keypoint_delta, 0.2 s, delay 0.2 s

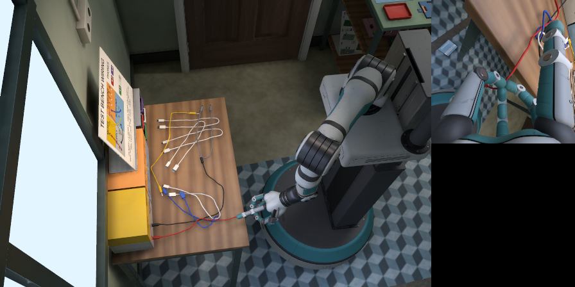R 145 1588 591, -70 71 -9, -13 0 99, 0, tips 0 -5 134, 101 -33 140, 6 7 135, -7 6 128, -92 -30 144. Base. Camera 2360, 0 87 50, 100 0 0

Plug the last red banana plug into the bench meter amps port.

R500500500503500476497500524t500485499i510496491m505510498r496509505l480493486 B500500500
